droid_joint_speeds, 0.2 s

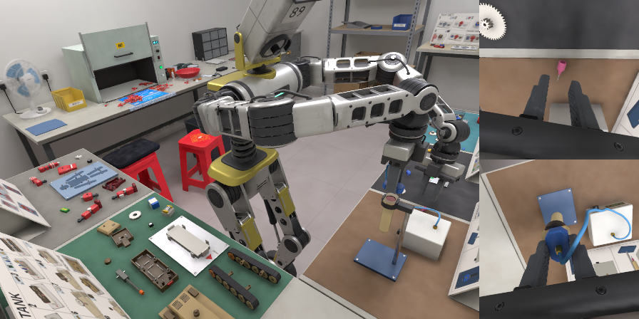R joints 106 23 -98 81 -75 90 -122, 492 -86 247, -1 0 -100, 1 100 0, 27. L joints 96 28 -125 67 -60 61 104, 540 187 62, -4 -17 -98, 97 -23 0, 26. Torso joints 422. Base. Camera 616 -723 669, -60 62 -51, 75 66 -8

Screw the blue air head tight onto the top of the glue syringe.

[-0.06, 0.05, -0.02, 0.06, -0.07, -0.08, -0.07, 1.00, 0.00, 0.00, 0.00, 0.00, 0.00, 0.00, 0.00, 0.76, 0.000, 0.000, 0.000, 0.00]
